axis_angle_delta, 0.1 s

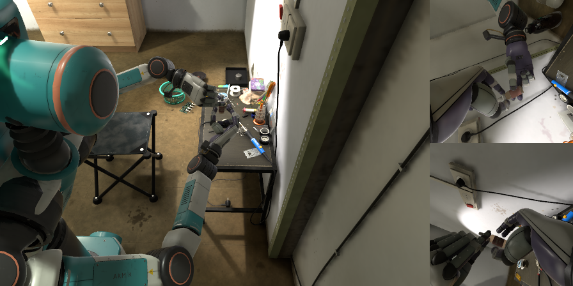R 493 422 625, -22 90 37, 96 26 -5, 33, tips 15 24 122, 24 71 123, 6 71 123, -9 31 79, -18 32 70. L 485 427 657, 90 22 -38, -26 96 -5, 0, tips 16 -33 122, 16 -62 122, 7 -32 70, -8 -29 64, -17 -31 56. Camera 486 -317 1223, -2 70 -72, 100 2 0

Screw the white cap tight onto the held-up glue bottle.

right position: -0.1 0.1 0.1; rotation: -0.96 -0.26 0.08 6.2; gripper: 3.3; thumb: 0.0 0.0 0.0; index: 0.0 0.0 0.0; middle: -0.1 0.0 0.0; ring: 0.0 0.0 -0.1; little: 0.0 0.0 0.1
left position: 0.0 0.0 0.0; gripper: 0.0; thumb: 0.2 -1.6 -0.6; index: 0.2 1.6 -0.5; middle: 0.0 0.0 0.0; ring: 0.0 0.0 -0.1; little: 0.1 0.1 0.1
